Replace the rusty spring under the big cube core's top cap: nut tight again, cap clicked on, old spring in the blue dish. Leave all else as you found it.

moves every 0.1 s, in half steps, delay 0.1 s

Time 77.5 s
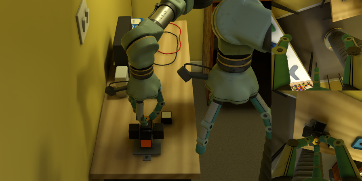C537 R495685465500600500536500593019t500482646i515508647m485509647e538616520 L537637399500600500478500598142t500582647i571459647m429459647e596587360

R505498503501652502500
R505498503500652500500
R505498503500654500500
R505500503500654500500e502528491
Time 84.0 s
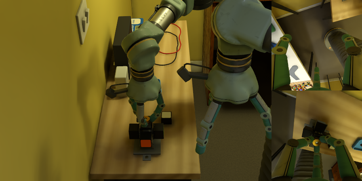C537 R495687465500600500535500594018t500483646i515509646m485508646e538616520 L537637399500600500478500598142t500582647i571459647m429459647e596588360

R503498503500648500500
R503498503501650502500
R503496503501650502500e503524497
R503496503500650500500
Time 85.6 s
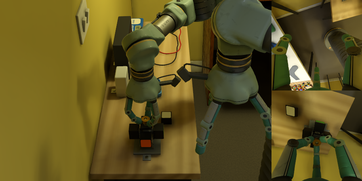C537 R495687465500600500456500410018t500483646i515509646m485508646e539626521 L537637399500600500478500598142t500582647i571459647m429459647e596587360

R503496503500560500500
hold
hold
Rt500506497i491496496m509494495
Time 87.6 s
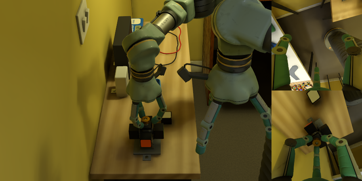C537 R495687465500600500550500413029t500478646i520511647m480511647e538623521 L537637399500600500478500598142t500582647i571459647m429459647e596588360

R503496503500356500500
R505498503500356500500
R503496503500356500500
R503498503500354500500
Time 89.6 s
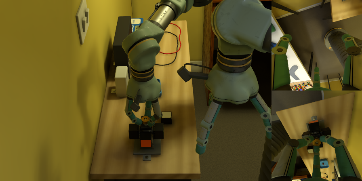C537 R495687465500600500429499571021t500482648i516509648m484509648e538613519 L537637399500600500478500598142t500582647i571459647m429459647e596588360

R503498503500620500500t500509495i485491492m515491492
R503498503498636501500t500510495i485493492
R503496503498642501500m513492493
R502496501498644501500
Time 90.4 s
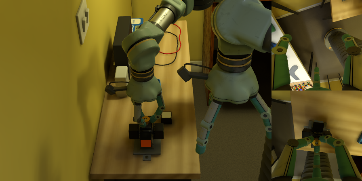C537 R495687465500600500552500586018t500482646i515508646m485509646e538617520 L537637399500600500478500598142t500582647i571459647m429459647e596588360

R503496503500646500500
R503496503500646500500e503522495
R503496503500646500500
R503496503500646500500
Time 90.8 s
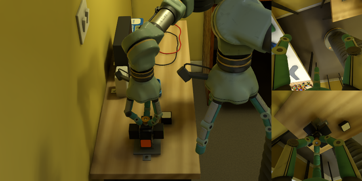C537 R495687465500600500597500523018t500483646i515508646m485509646e538618521 L537637399500600500478500598142t500582647i571459647m429459647e596588360

R503496503500646500500
R503496503500644500500
R503496503500644500500m512491493
R503496503500646500500
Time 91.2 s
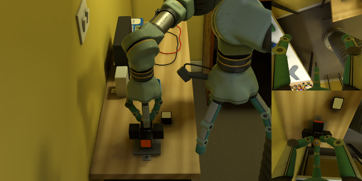C537 R495687465500600500585500447018t500482646i515508646m485509646e538621521 L537637399500600500478500598142t500582647i571459647m429459647e596588360

R503496503500646500500
R503496503500646500500
R503496503500646500500
R503496503500646500500
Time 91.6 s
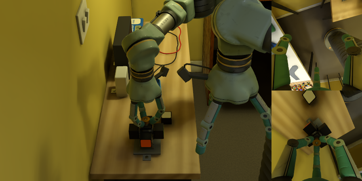C537 R495687465500600500522500402018t500482646i515508646m485508646e538624521 L537637399500600500478500598142t500582647i571459647m429459647e596588360

R503496503500646500500e505526488
R503496503500638500500
R503496503500602500500
hold
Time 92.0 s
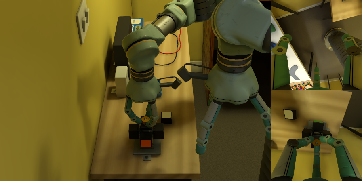C537 R495687465500600500446500416018t500482646i515508646m485508646e539627521 L537637399500600500478500598142t500582647i571459647m429459647e596588360

hold
hold
hold
hold
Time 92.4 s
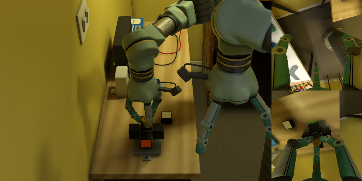C537 R495687465500600500427500432018t500482646i515508646m485508646e539629520 L537637399500600500478500598142t500582647i571459647m429459647e596588360

Rt500507497i489495495m510494495
R505496503500498500500t500502499i496498499m503498499
Rt500499500i501500500m499500500
R503496503500490500500t500498500i502501500m498501500
R503498503500452500500t500497500i503502500m498501500
R503498503500410500500t500497500m498501500
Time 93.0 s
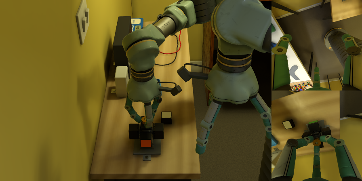C537 R495687465500600500428500431022t500481646i517509647m483509647e539628520 L537637399500600500478500598142t500582647i571459647m429459647e596588360

R503498503500376500500t500499500
R502496501500360500500
R502496501500354500500t500499500i501501499m499501499
R502496501500352500500
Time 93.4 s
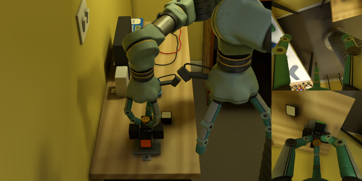C537 R495687465500600500476500403027t500479646i519511647m481510647e539626521 L537637399500600500478500598142t500582647i571459647m429459647e596588360

R502496501498352501500i501501500m499501500
R503498503498352501500
R503498503500352500500
R503498503500352500500
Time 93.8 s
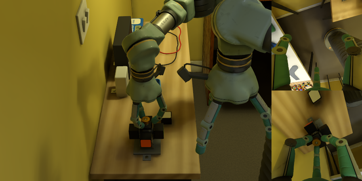C537 R495687465500600500553500415029t500478646i520512647m480511646e538623521 L537637399500600500478500598142t500582647i571459647m429459647e596588360

R503498503500352500500
R503496503500352500500
R502496501500352500500
R504496501500352500500
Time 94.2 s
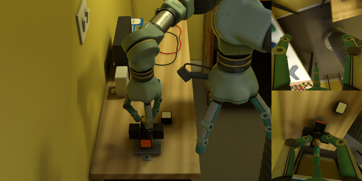C537 R495687465500600500598500480029t500478646i520512647m480511647e538620521 L537637399500600500478500598142t500582647i571459647m429459647e596588360

R502496501500350500500e504496493
R503496503500350500500
R503498503500350500500
R503500503500352500500
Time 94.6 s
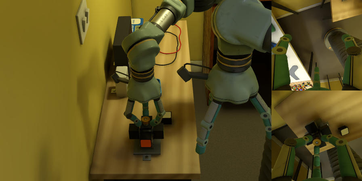C537 R495687465500600500582500557029t500478646i520512647m480511647e538618520 L537637399500600500478500598142t500582647i571459647m429459647e595587360

R503498503498352501500
R503498503500352500500
R503496503500352500500
R503496503500352500500
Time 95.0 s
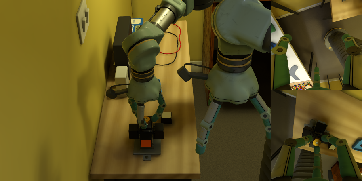C537 R495687465500600500515500599029t500478646i520512647m480511647e538616520 L537637399500600500478500598142t500582647i571459647m429459647e595587360

R502496501500352500500
R502498501500350500500
R503498503500350500500
R503496503500358500500t500503501i496498500m504498500
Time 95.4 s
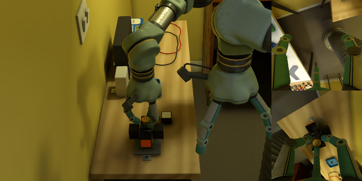C537 R495687465500600500439500579029t500478646i520512647m480511647e538614519 L537637399500600500478500598142t500582647i571459647m429459647e595587360

R503496503500398500500t500504501i495497500
R503496503500442500500t500505500i495497500m505497500
Rt500506500i495497500m505497500
R503498503500500500500t500504500i499499500m501500500
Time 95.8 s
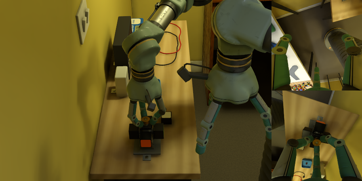C537 R495687465500600500404500529022t500481647i516510647m483509647e538612519 L537637399500600500478500598142t500582647i571459647m429459647e595587360

R503498503500542500500t500505497i493495496m507497496
R503498503500586500500t500510494i487492492m513493492
R503498503500620500500t500513493i482489489m517490490e501518496
R503498503500636500500i482491490
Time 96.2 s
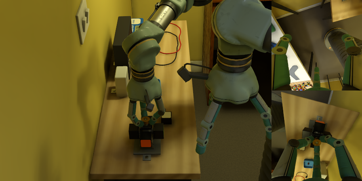C537 R495687465500600500409500542019t500483647i516509647m485509646e538613519 L537637399500600500478500598142t500582647i571459647m429459647e595587360

R503496503498642501500m515490491
R503496503500646500500
R503496503500646500500
R503496503500646500500
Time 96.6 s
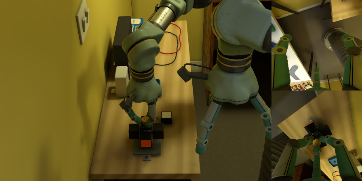C537 R495687465500600500463500593018t500483646i515508647m485509646e538615520 L537637399500600500479500598142t500582647i571459647m429459647e596588360

R503496503500646500500
R503496503500646500500
R503498503500646500500
R503496503501646502500e503522497
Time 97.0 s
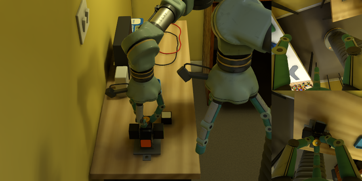C537 R495687465500600500540500591018t500483646i515508647m485508646e538616520 L537637399500600500478500598142t500582647i571459647m429459647e596588360

R503496503501646502500
R503496503500646500500
R503498503500646500500
R503496503500644500500
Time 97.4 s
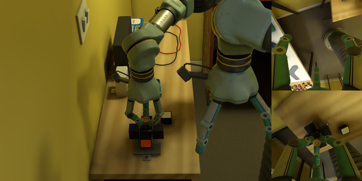C537 R495687465500600500594500535018t500483646i515508647m485508646e538619520 L537637399500600500478500598142t500582647i571459647m429459647e596587360

R503496503500644500500
R503496503500646500500
R503496503500646500500
R505496503500646500500
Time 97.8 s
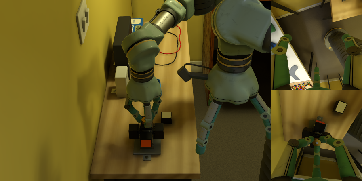C537 R495687465500600500591500459018t500483646i515509647m485509646e538621521 L537637399500600500478500598142t500582647i571459647m429459647e596587360

R503498503500646500500
R503496503500646500500
R505496503500646500500
R505496503500638500500i481495491m513487492
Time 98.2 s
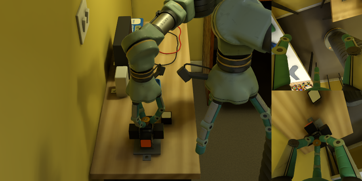C537 R495687465500600500534500406018t500483646i516507647m487511646e538623521 L537637399500600500478500598142t500582647i571459647m429459647e596587360

R502496501501602502500t500511495i483500493m509485493
Rt500512494i480501492m509482492
Rt500513494i480501491m510481491
Rm509480491
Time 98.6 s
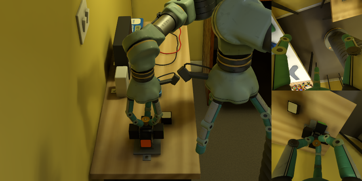C537 R495687465500600500474500403018t500483646i515504646m488513646e539625521 L537637399500600500478500598142t500582647i571459647m429459647e596587360

Ri481502492m509479491
hold
R499498504500504500500t500515492i479501490m512477488
R499498504500516500500t500517491i477499488m514476486
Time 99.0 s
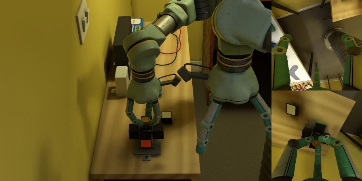C537 R495687464500600500471500404017t500483647i514505646m487512646e539626520 L537637399500600500478500598142t500582647i571459647m429459647e595587360

R499498504498530501500m514475486
R499498504498540501500i477500488
R500496506500542500500m514474486
R500496506500532500500
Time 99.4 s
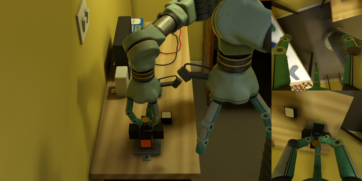C537 R495687464500600500460500409017t500483646i514505645m486512646e539626520 L537637399500600500478500598142t500582647i571459647m429459647e595587360

Rt501518491i477502489
hold
Rt501518491i481496490
R503498505500502500500i490488493
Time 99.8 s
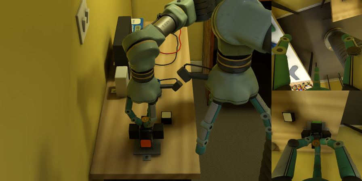C537 R495687464500600500448500415018t500482647i505515644m487511646e539627520 L537637399500600500478500598142t500582647i571459647m429459647e595587360

R503498505i497485496
R505498503500504500500t500519490i501484498m516481486
R505498503500516500500t500517491i504482498m514499494
R504498501500530500500t500511495i499482496m510512500
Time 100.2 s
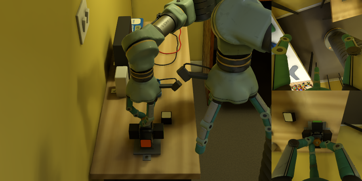C537 R495687465500600500446500416017t500484646i501518642m488489639e539626521 L537637399500600500478500598142t500582647i571459647m429459647e595587360

R504498501500540500500t500513494i496481494m511512500
R504500499500540500500t500514493i493479492m513509498
R504500499500530500500t500516492i491478490m515507496
hold
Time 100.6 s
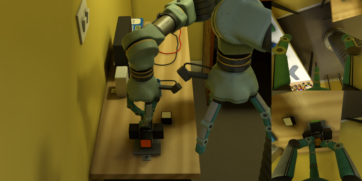C537 R495687465500600500432500427016t500484646i503518644m490490639e539627520 L537637399500600500478500598142t500582647i571459647m429459647e595587360

Ri490479490
R506500498m514507496
hold
hold
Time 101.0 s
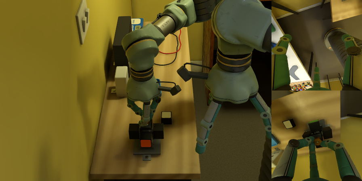C537 R495687465500600501427500432016t500484646i504518644m490490639e539627520 L537637399500600500478500598142t500582647i571459647m429459647e595587360

Rt500512494i489488492m509501497
R506498498498502501500t500504498i497495498m504502499
R506490498t500499500i501500500m499501500
R506478498500500500500t500498500i503500500m498502500
R510464506500492500500t500497500i503501500m497502501e497488503
R513456517500482500500t500496500i504501500m497503501
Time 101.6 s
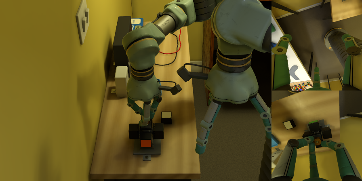C537 R495686465500600500426500432019t500482647i505519644m488491639e539627521 L537637399500600500478500598142t500582647i571459647m429459647e595587360

R522472536500472500500t500489500i514501502m488514505
R528492551500464500500t500485500i520501503m483520506
R534512559500458500500i518500502m485519505
R537524563500454500500i512499501m491513503
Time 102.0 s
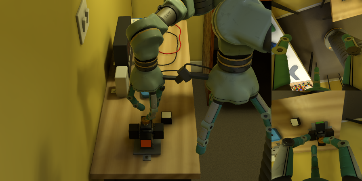C537 R498682470500600500437500422041t500469647i521520646m476506645e538625527 L537637399500600500478500598142t500582647i571459647m429459647e596588360

R539530562500450500500i506498500m496508501
R538534560499450498500
R538536560499450498500i502499500
R538536558499450498500m500501500
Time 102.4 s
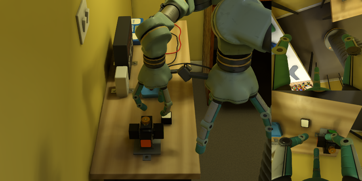C537 R504687479500600500460500408053t500465647i529518646m470516646e538628540 L537637399500600500478500598142t500582647i571459647m429459647e596588360

R535536557500452500500
R532534554500456500500
R526528543500464500500
R521520532500474500500
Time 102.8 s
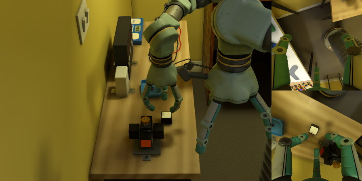C537 R509693488500600500485500401053t500465647i530517646m470517646e540631550 L537637399500600500478500598142t500582647i571459647m429459647e596588360

R513510517500484500500
R509504510
hold
hold
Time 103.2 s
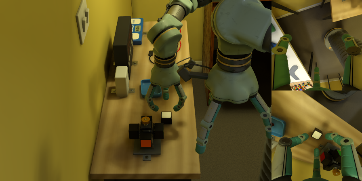C537 R511695491500600500494500400053t500465647i530517646m470517646e541632555 L537637399500600500478500598142t500582647i571459647m429459647e596588360

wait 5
R500498500
hold
hold
hold
R502510501
R502524501
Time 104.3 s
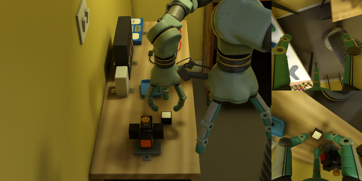C537 R511696491500600500494500400053t500465647i530517646m470517646e541632555 L537637399500600500478500598142t500582647i571459647m429459647e596588360

R502542501
R502554501
R502558501500502500500
R502552501
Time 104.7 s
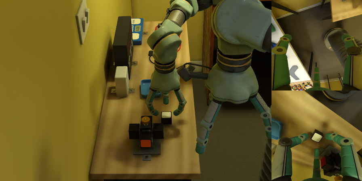C537 R511701491500600500494500400053t500465647i530517646m470517646e542636554 L537637399500600500478500598142t500582647i571459647m429459647e596588360

R502538501
R502524501
R502512501
hold
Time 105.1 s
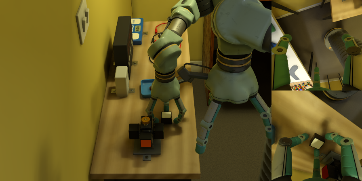C537 R511708491500600500494500400053t500465647i530517646m470517646e543640553 L537637399500600500478500598142t500582647i571459647m429459647e596588360

hold
Rt500504500i497498500m503499500
Rt500512500i490494500m510495500
Rt500512500i490494500
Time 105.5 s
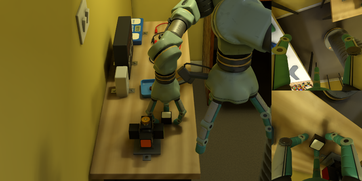C537 R511709491500600500493500400052t500466647i530517646m470517646e543641553 L537637399500600500478500598142t500582647i571459647m429459647e596588360

Rt500507500i490495500m510494500
Rt500502498i496498498m504498498
Rt500506496i490495495m509495495
Rt500511495i485492492m515492492
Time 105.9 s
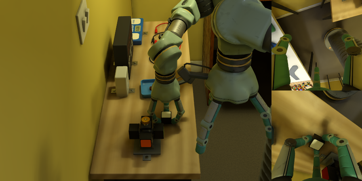C537 R511709491500600500494500400034t500476647i523512647m477512647e543641553 L537637399500600500478500598142t500582647i571459647m429459647e596588360

R501498502t500511496i485492493
Ri485493493
R502492501
R502486501m515493493
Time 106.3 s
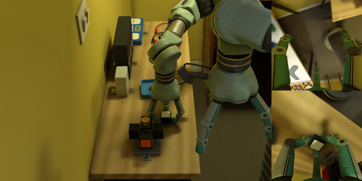C537 R510709491500600500493500400032t500478645i522512646m478512646e543641553 L537637399500600500478500598142t500582647i571459647m429459647e595588360

R502476501
R502470501
R502466499
R502464499
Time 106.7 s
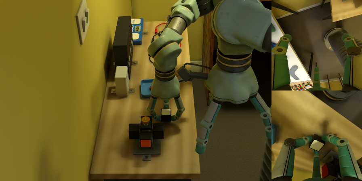C537 R511706491500600500493500400032t500478645i522512646m478512645e543639554 L537637399500600500478500598142t500582647i571459647m429459647e595588360

R502472501
hold
hold
hold
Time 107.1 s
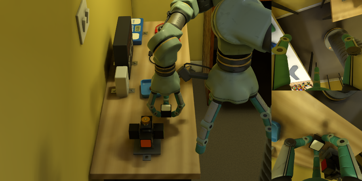C537 R511702491500600500494500400032t500478645i522512646m478512645e542637554 L537637399500600500478500598142t500582647i571459647m429459647e596588360

hold
R500484500
R499468496m516494493
R492442486
R484422469
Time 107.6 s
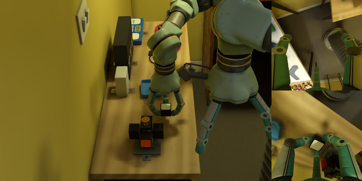C537 R510701491500600500493500400032t500478645i522512646m478512645e542635554 L537637399500600500478500598142t500582647i571459647m429459647e596588360

R472410447498498501500
R461410428
R452422411498498499500
R446436404
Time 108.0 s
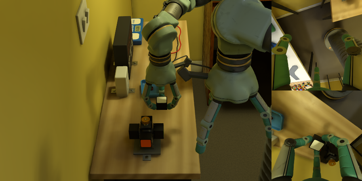C537 R506689484500600499494499400032t500478645i522512646m478512645e539628547 L537637399500600500478500598142t500582647i571459647m429459647e596588360

R449458408
R454474419
R468492442
R480502464
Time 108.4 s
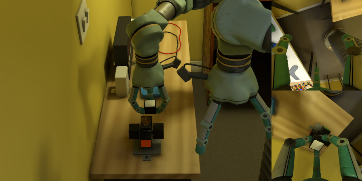C537 R498681469501600499495499400032t500478645i522512646m478512645e537621529 L537637399500600500478500598142t500582647i571459647m429459647e595588360

R492506484
R497502495
R500500500
hold
